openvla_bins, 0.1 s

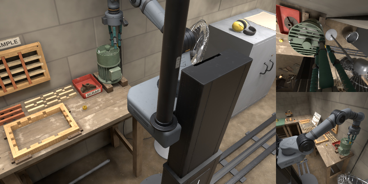R -135 -290 1382, -1 77 64, -1 -64 77, 32. Base. Camera 915, 1 -77 -64

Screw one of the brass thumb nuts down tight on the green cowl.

128 128 128 128 93 99 64 128 128 128
